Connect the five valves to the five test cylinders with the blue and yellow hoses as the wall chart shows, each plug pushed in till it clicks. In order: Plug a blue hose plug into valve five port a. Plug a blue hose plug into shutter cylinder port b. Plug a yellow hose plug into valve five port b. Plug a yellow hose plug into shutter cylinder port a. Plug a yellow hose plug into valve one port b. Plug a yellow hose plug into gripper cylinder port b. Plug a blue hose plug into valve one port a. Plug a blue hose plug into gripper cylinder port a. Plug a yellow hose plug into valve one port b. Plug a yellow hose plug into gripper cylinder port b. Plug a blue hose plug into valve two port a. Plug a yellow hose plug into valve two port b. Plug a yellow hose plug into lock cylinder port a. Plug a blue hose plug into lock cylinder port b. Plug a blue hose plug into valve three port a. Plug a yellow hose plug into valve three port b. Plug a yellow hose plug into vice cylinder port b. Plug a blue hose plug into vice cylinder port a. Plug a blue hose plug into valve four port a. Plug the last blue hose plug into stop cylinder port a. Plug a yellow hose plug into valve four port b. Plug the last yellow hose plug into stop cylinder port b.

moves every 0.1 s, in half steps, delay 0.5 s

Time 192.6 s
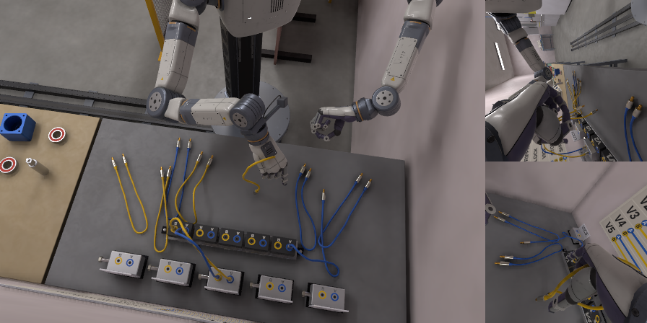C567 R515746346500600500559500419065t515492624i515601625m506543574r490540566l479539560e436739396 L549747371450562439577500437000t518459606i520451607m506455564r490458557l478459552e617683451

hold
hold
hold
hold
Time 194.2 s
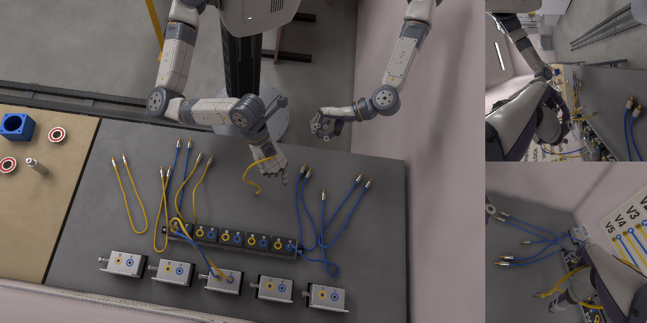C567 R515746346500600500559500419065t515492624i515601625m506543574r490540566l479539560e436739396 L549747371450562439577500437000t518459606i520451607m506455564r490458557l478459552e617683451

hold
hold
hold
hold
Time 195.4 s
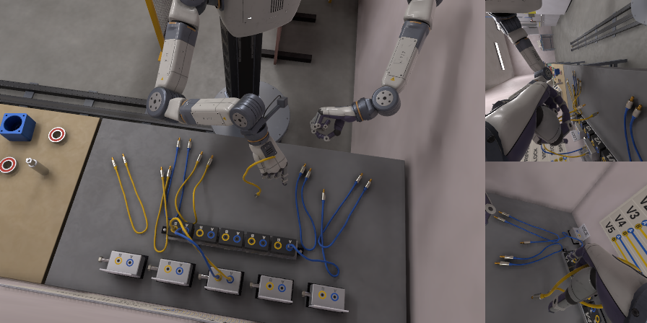C567 R515746346500600500559500419065t515492624i515601625m506543574r490540566l479539560e436739396 L549747371450562439577500437000t518459606i520451607m506455564r490458557l478459552e617683451

hold
hold
hold
hold
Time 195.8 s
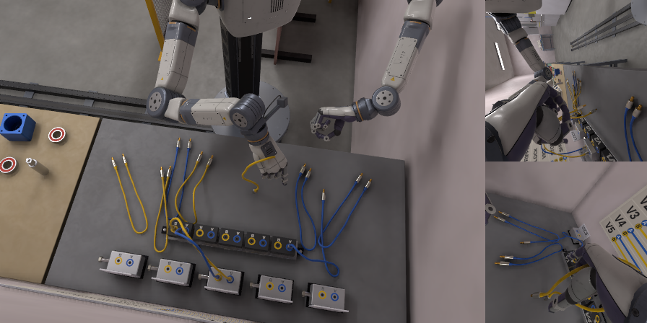C567 R515746346500600500559500419065t515492624i515601625m507543574r490540566l479539560e436739396 L549747371450562439577500437000t518459606i520451607m506455564r490458557l478459552e617683451

hold
hold
hold
hold
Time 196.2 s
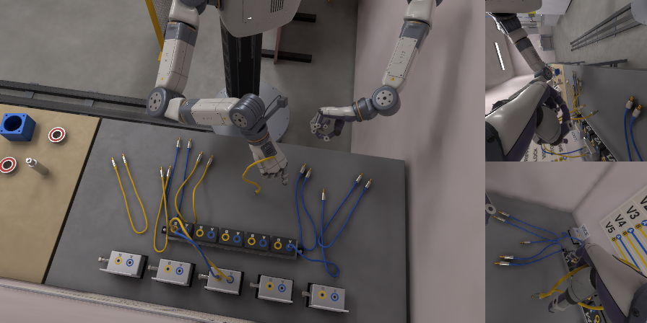C567 R515746346500600500559500419065t515492624i515601625m506543574r490540566l479539560e436739396 L549747371450562439577500437000t518459606i520451607m506455564r490458557l478459552e617683451

hold
hold
hold
hold
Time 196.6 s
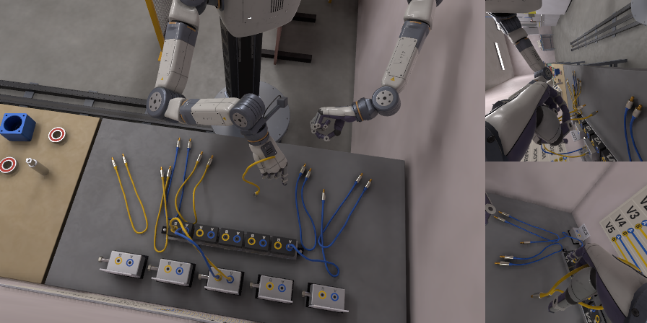C567 R515746346500600500559500419065t515492624i515601625m506543574r490540566l479539560e436739396 L549747371450562439577500437000t518459606i520451607m506455564r490458557l478459552e617683451

hold
hold
hold
hold
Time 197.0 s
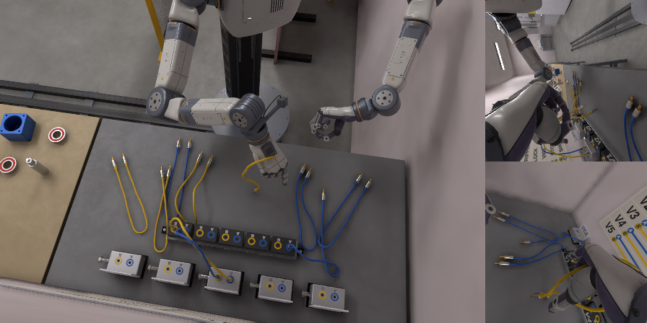C567 R515746346500600500559500419065t515492624i515601625m506543574r490540566l479539560e436739396 L549747371450562439577500437000t518459606i520451607m506455564r490458557l478459552e617683451

hold
hold
hold
hold
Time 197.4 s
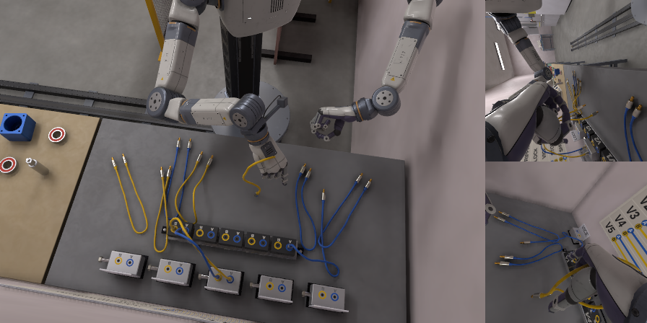C567 R515746346500600500559500419065t515492624i515601625m506543574r490540566l479539560e436739396 L549747371450562439577500437000t518459606i520451607m506455564r490458557l478459552e617683451

hold
hold
hold
hold
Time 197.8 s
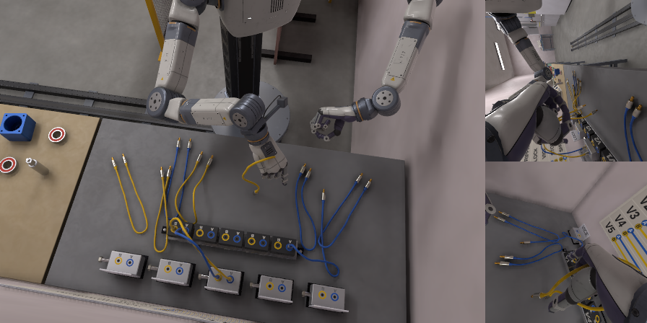C567 R515746346500600500559500419065t515492624i515601625m506543574r490540566l479539560e436739396 L549747371450562439577500437000t518459606i520451607m506455564r490458557l478459552e617683451

hold
hold
hold
hold
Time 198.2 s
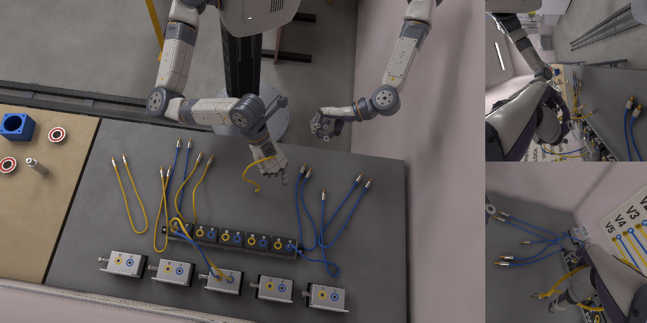C567 R515746346500600500559500419065t515492624i515601625m506543574r490540566l479539560e436739396 L549747371450562439577500437000t518459606i520451607m506455564r490458557l478459552e617683451

hold
hold
hold
hold
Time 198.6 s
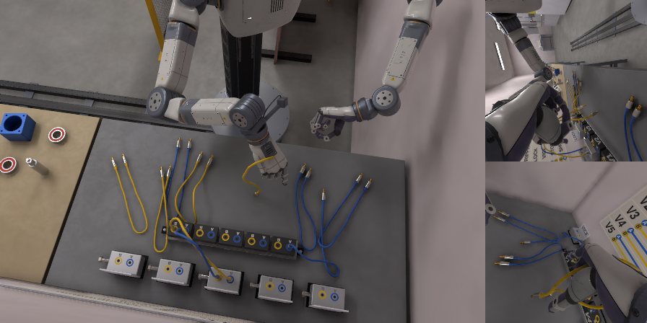C567 R515746346500600500559500419065t515492624i515601625m506543574r490540566l479539560e436739396 L549747371450562439577500437000t518459606i520451607m506455564r490458557l478459552e617683451

hold
hold
hold
hold
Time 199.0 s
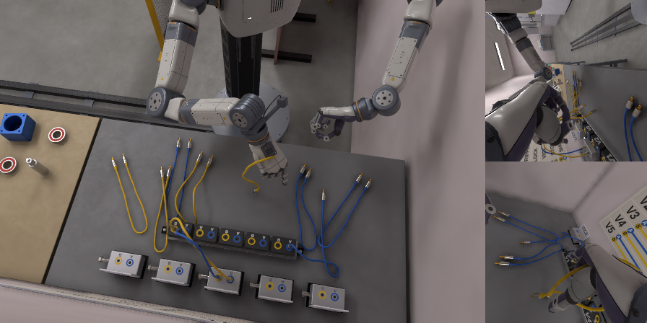C567 R515746346500600500559500419065t515492624i515601625m506543574r490540566l479539560e436739396 L549747371450562439577500437000t518459606i520451607m506455564r490458557l478459552e617683451

hold
hold
hold
hold
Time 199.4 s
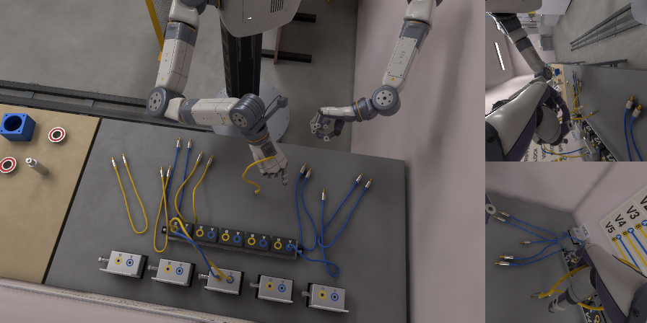C567 R515746346500600500559500419065t515492624i515601625m506543574r490540566l479539560e436739396 L549747371450562439577500437000t518459606i520451607m506455564r490458557l478459552e617683451

hold
hold
hold
hold
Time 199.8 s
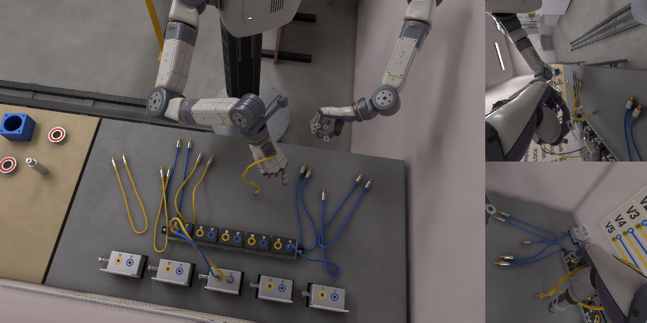C567 R515746346500600500559500419065t515492624i515601625m506543574r490540566l479539560e436739396 L549747371450562439577500437000t518459606i520451607m506455564r490458557l478459552e617683451

hold
hold
hold
hold
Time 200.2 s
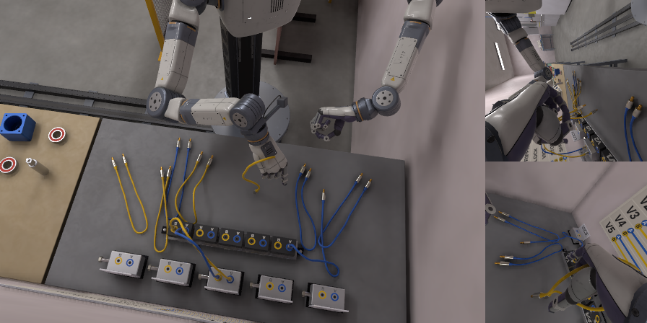C567 R515746346500600500559500419065t515492624i515601625m506543574r490540566l479539560e436739396 L549747371450562439577500437000t518459606i520451607m506455564r490458557l478459552e617683451

hold
hold
hold
hold
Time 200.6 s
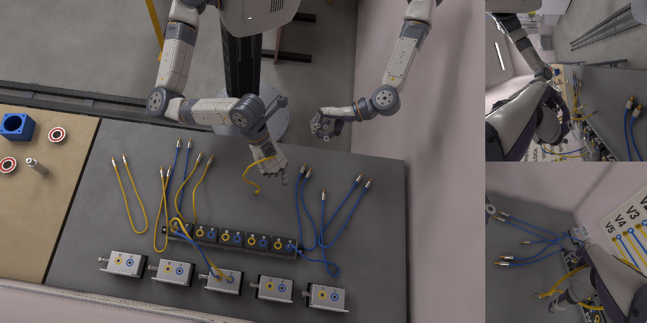C567 R515746346500600500559500419065t515492624i515601625m506543574r490540566l479539560e436739396 L549747371450562439577500437000t518459606i520451607m506455564r490458557l478459552e617683451

hold
hold
L485508502497498502500t502484489i503513489m500500501r500500501
L467520504493496504500t500497497i500498497m500499503r500500503l501502502
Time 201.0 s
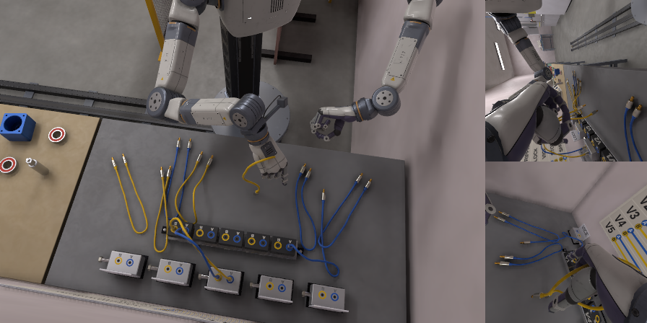C567 R515746346500600500559500419065t515492624i515601625m506543574r490540566l479539560e436739396 L549747371450562439577500437000t518459606i520451607m506455564r490458557l478459552e617683451

L445532503487492510500t499515500i498481500m500500505r500501504l501502505
L432538500482488513500t498520501i497480501m500501508r500502507l500501504
L421546494477484516500t499519502i497481502l500500502
L414548487474484518500m500501505r500501504l500500502
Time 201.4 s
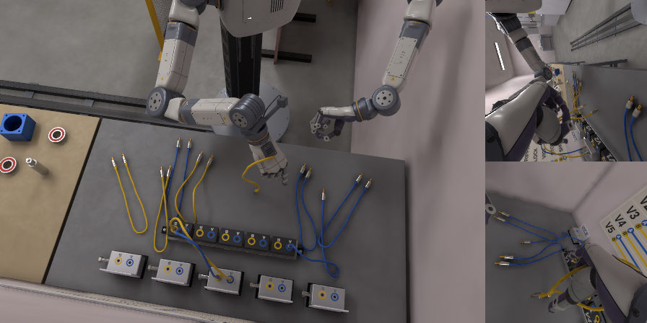C567 R515746346500600500559500419065t515492624i515601625m506543574r490540566l479539560e436739396 L549747371450562439577500437000t518459606i520451607m506455564r490458557l478459552e617683451

L418544478476484517500t500504500
L424538472481486514500
L436530469487492510500l501500502
L446524470
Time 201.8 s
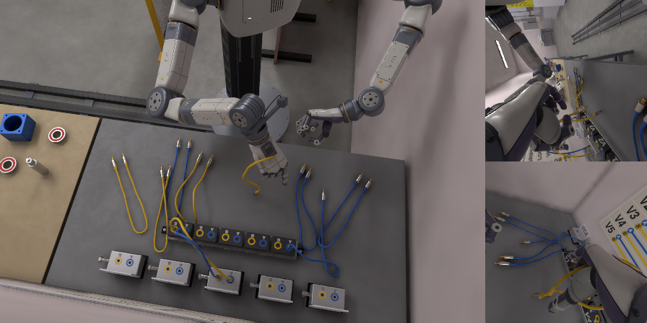C567 R515746346500600500559500419065t515492624i515601625m506543574r490540566l479539560e436739396 L539753371450554432581500441011t517471606i518435607m506456569r490459562l478461556e618689450

L462514472
L473510479
L487506490
hold
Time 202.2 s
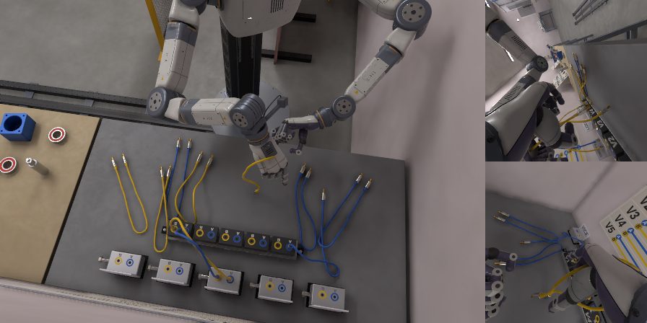C567 R515746346500600500559500419065t515492624i515601625m506543574r490540566l479539560e436739396 L523761366453537420587500450024t516481607i516426608m506457574r490460566l478461558e617709446

hold
hold
L494504490t501496500i501505500
L486510478
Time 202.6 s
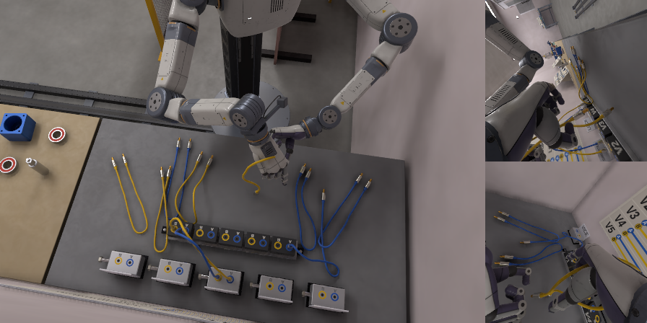C567 R515746346500600500559500419065t515492624i515601625m506543574r490540566l479539560e436739396 L514765360453534418587501451025t516481606i516426608m506457574r490460566l479461560e610716441

L481514469t500496500
L481514469i500501500
L485512476t500501500i500501500
L490508483t500499499i500504499m500500499r500500499l500500499
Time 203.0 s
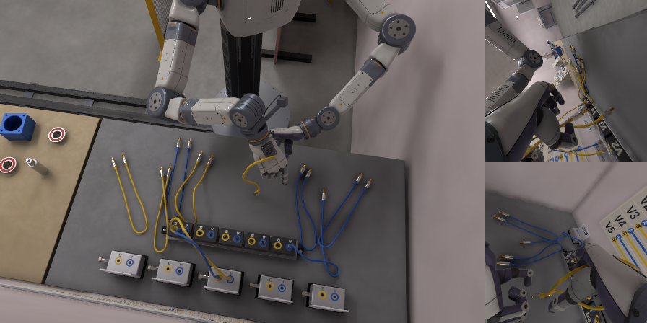C567 R515746346500600500559500419065t515492624i515601625m506543574r490540566l479539560e436739396 L514765360453534418587501451025t516481606i516426608m506457574r490460566l479461560e609717441

Lt500500499i500501500m499500500r500499500l500501500
Lt500499500i500498500m500500501r500500501
Lm500500501r500500501l500500501
L500500500t500496500i500505500
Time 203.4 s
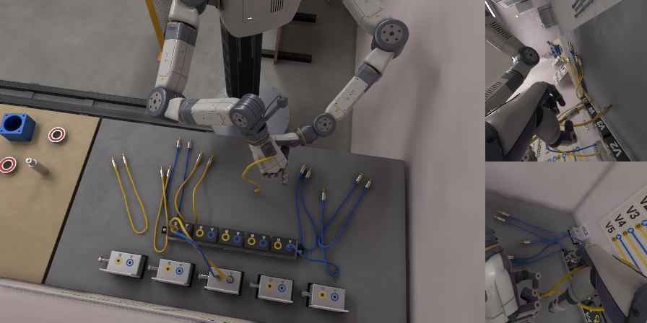C567 R515746346500600500559500419065t515492624i515601625m507543574r490540566l479539560e436739396 L510767355453534418587501451018t517476606i517431608m506457574r490460566l479461560e603719438

Lt500495500i500505500
Lt501496500i501505500
Lt501497500i501505500
hold
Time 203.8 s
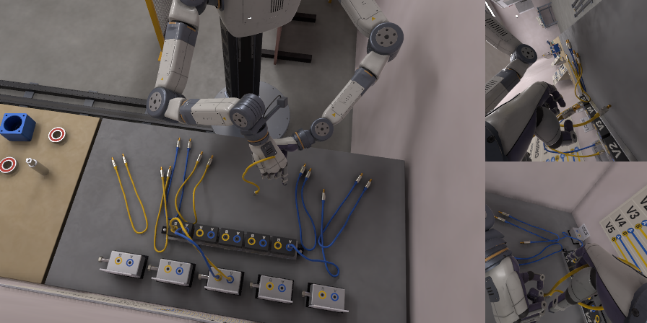C567 R515746346500600500559500419065t515492624i515601625m506543574r490540566l479539560e436739396 L509768353453534418587501451017t517476606i517432607m506457574r490460566l479461559e601720436

Lt500498500i500505500
Lt500497500i500505500
Lt500497500i501505500
Lt500496500i501505500
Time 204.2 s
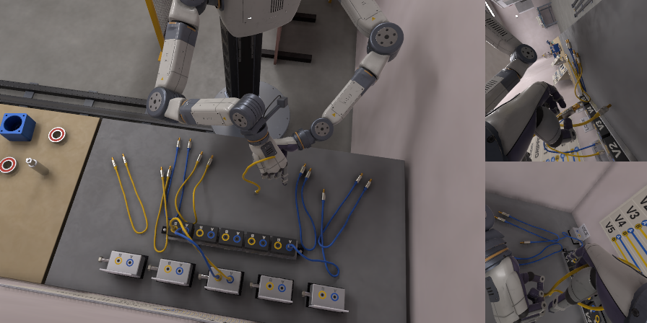C567 R515746346500600500559500419065t515492624i515601625m506543574r490540566l479539560e436739396 L509768353453534418587501451011t517472606i518435608m506457575r490460566l478461560e601720436

Lt500493497i501507496m500500498r500500498l500500498
Lt502485492i503514490m500500497r500500497l501500497
Lt503479486i505519484m500500497r500500497
Li505519486m500500497r500500497l501499497
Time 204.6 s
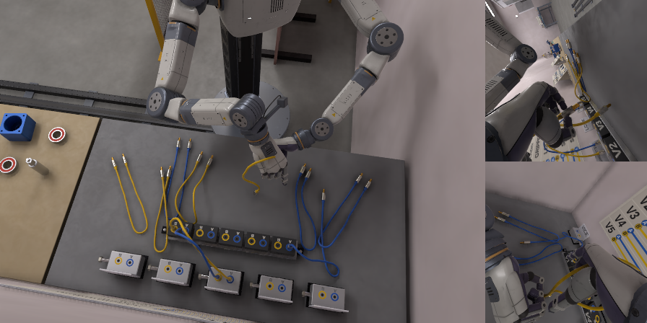C567 R515746346500600500559500419065t515492624i515601625m506543574r490540566l479539560e436739396 L509768353453534418587501451005t518469606i518441608m506457575r490460566l479461560e601720436

Lt503479487i505521485m500500497r500500497
Lt502479488m500500497r500500497l500500498
Lm500500497r500500497l500500498
hold
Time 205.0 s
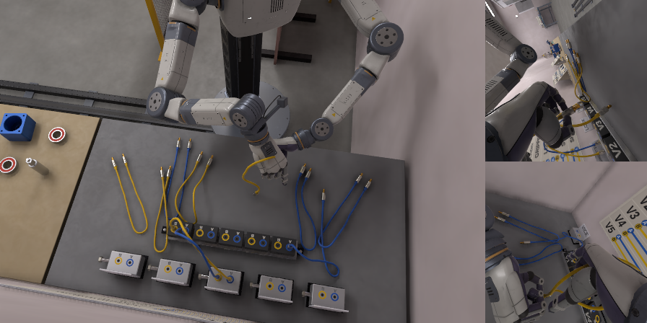C567 R515746346500600500559500419065t515492624i515601625m507543574r490540566l479539560e436739396 L509768353453534418587501451001t518466606i518444608m506457573r490460565l479461558e601720436

Lm500500497r500499497l500499498
hold
Lm500500497l500499498
Li505522484m500499498r499499499
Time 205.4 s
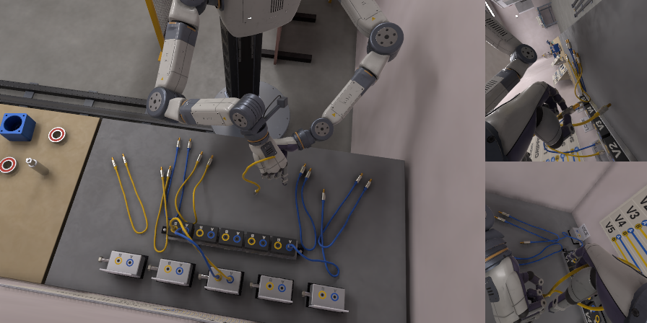C567 R515746346500600500559500419065t515492624i515601625m506543574r490540566l479539560e436739396 L509768353453534418587501451000t518465606i518443608m506456569r490460561l479460555e601720436

R498500501498500504500
R494500499490498511500
R493500497483498518500 Lm500499499r500499499l500499499
R492498498479496520500
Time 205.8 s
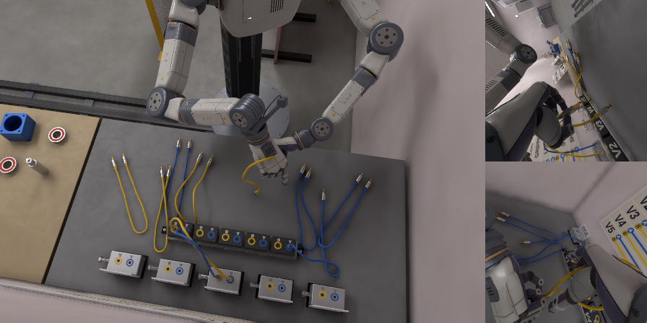C567 R515746346500600500559500419065t515492624i515601625m506543574r490540566l479539560e436739396 L509768353453534418587501451000t518465606i518443608m506456566r490459558l479459553e601720436

R493500500480496521500
R490500499479498523500
R492500498479498523500
R492498498479496523500
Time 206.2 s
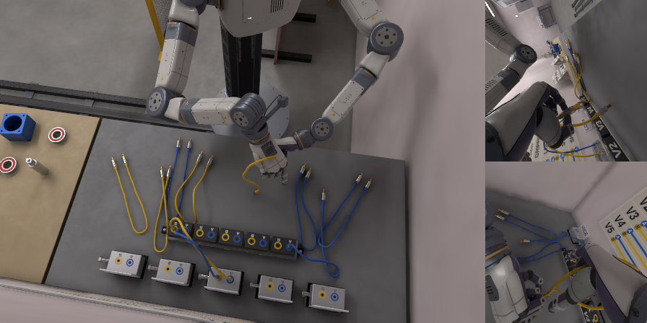C567 R515746346497600498559500419065t515492624i515601625m506543574r490540566l479539560e436739396 L509768353453534418587501451001t518465606i519444608m506456564r490458557l478459552e601720436

R490498499478496525500
R490498499478496525500
R490498499477496524500
R489498497477496524500
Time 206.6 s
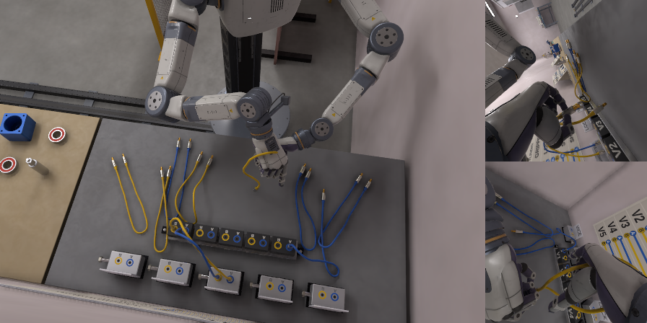C567 R513746345484598485561498421065t515492624i515601625m507543574r490540566l479539560e435737395 L509768353453534418587501451001t518465606i519444609m506455563r490458556l478458551e601720436

R489496497477496524500
R489496497480498524500
R489496497479498523500
R489496497479496523500
